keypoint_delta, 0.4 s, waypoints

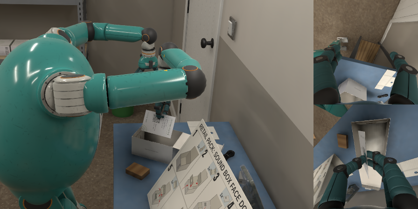R 39 673 1233, -10 97 -22, 38 24 90, 0, tips 0 -6 144, 12 5 146, -12 6 146. L -14 714 1580, 0 100 -1, 94 0 34, 118, tips 0 68 146, 12 -67 147, -12 -67 147. Base. Camera 834, 2 46 89, 100 -4 0

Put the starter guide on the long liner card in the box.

R496528496501500502501500502t500513494i500479488m500481489 L499500501496500496504499499t500500500i500500500m500500500 B499501500
